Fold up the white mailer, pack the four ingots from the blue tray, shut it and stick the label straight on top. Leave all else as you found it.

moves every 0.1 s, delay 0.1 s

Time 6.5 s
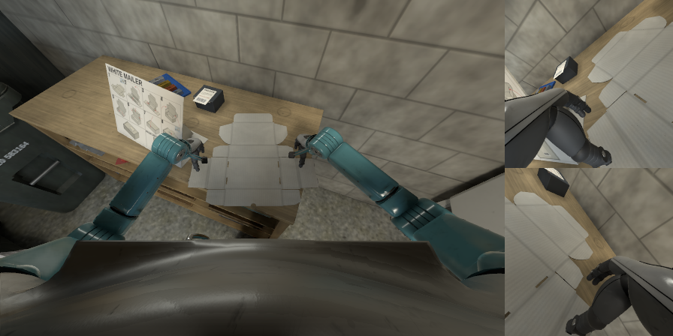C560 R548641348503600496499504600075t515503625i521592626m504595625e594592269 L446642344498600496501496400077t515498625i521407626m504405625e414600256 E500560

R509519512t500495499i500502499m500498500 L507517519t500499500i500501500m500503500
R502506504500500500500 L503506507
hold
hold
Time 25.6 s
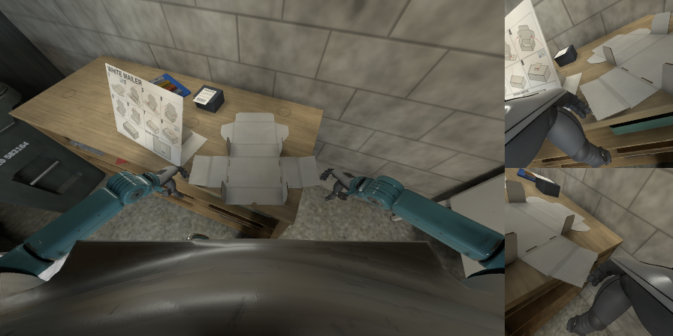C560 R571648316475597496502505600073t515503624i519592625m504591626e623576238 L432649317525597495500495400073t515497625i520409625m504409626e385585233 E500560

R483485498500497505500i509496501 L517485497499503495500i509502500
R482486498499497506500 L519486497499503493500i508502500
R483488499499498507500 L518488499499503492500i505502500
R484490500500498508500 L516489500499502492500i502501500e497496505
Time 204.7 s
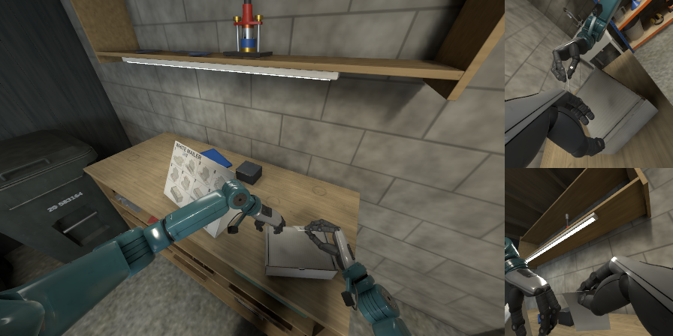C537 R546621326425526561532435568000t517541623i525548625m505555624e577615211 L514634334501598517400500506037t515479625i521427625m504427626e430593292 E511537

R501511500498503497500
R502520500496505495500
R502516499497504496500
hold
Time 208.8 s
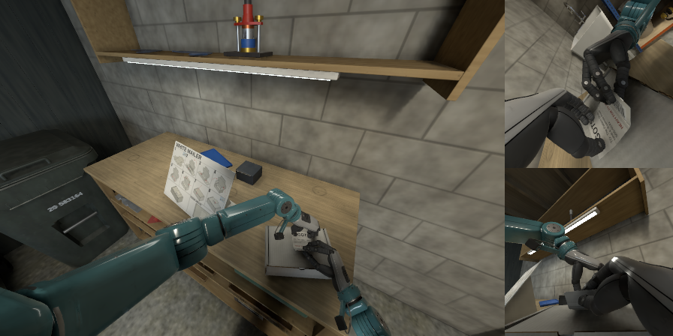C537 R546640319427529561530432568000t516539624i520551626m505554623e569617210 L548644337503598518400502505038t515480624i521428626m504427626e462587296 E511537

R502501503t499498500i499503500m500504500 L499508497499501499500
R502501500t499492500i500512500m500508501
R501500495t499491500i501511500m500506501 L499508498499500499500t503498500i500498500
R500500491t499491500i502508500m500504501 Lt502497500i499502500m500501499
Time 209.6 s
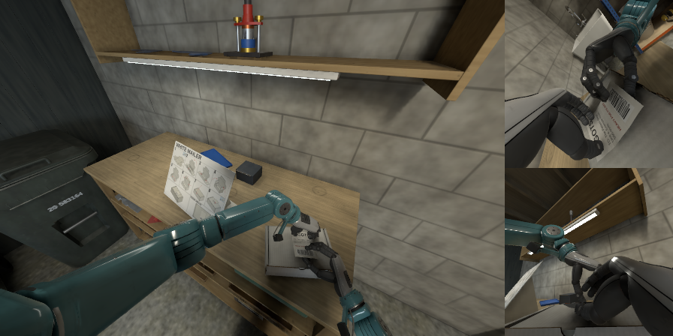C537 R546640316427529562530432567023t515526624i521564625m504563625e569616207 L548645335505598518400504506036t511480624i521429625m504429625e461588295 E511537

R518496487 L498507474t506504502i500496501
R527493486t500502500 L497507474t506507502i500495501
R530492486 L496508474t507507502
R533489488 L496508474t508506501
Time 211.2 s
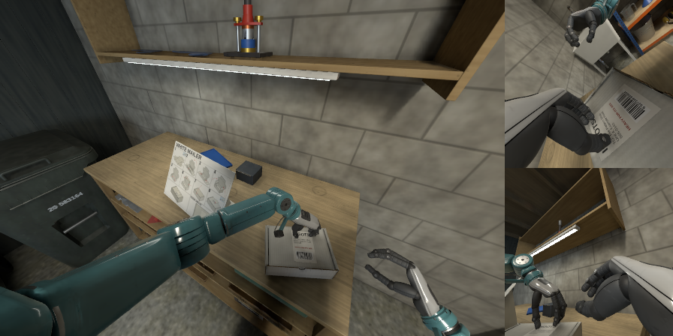C537 R586625303427529561530432567019t515530625i521564625m504563625e588609197 L548644339505599516400504506038t525480625i521427626m504427626e463585297 E512537

L468474492t494499499
L460481488t498498499
L458484489t501499500
L457485490t501499500e454504496
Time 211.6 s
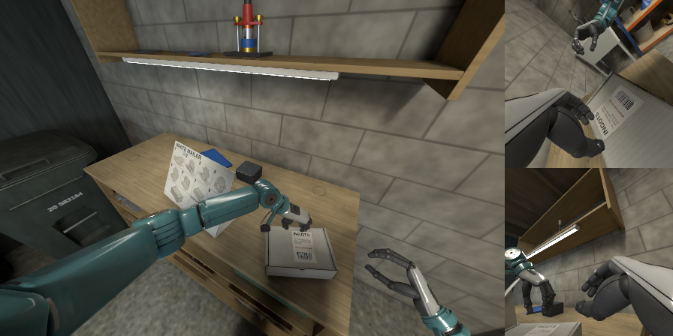C537 R586625303427529561530432567019t515530625i521564625m504563625e588609197 L536634337506598517400505506038t514480624i521427626m504427626e446585301 E512537

L456485489
L456484488
L457484489
L467488492
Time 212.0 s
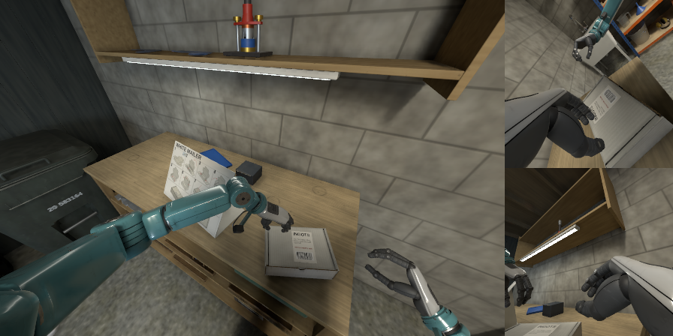C537 R586625303427529561530432567019t515530625i521564625m504563625e588609197 L518627332507598517400506506037t515479625i521427626m504427626e426586298 E511537

L483494496
hold
hold
hold
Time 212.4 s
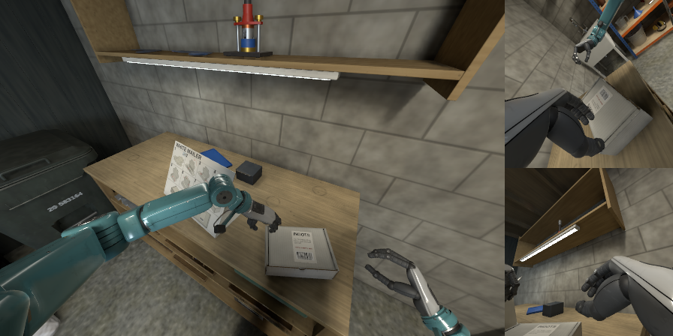C537 R586625303427529561530432567019t515530625i521564625m504563625e588609197 L509624329507598517400506506037t515479624i521427626m504427626e417584296 E512537

hold
hold
R499501499 L500500501
hold
hold
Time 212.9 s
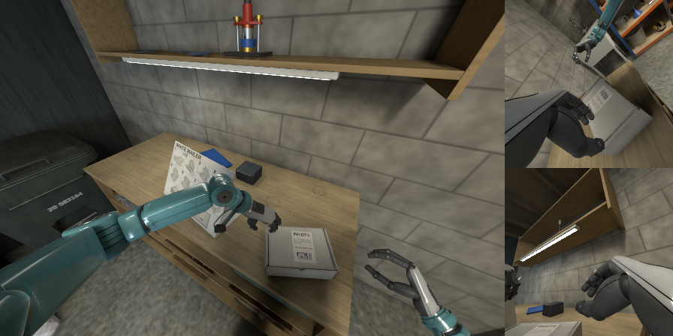C537 R585625303427529561530432568019t515530625i521564625m504563625e588609196 L509624329506598517400505506037t515479624i521427626m504427626e418584296 E511537

hold
hold
hold
hold
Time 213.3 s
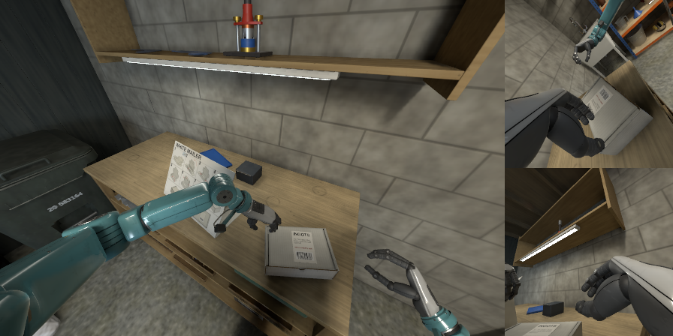C537 R585625303427529561530432568019t515530625i521564625m504563625e588609196 L509624329506598517400505506037t515479624i521427626m504427626e418584296 E511537

hold
hold
hold
hold
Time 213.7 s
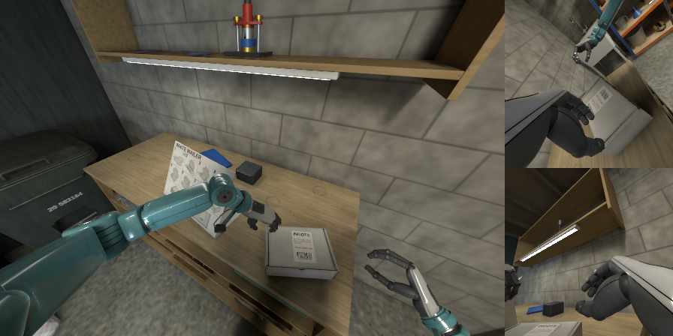C537 R585625303427529561530432567019t515530625i521564625m504563625e588609196 L509624329506598517400505506037t515479624i521427626m504427626e418584296 E511537

done
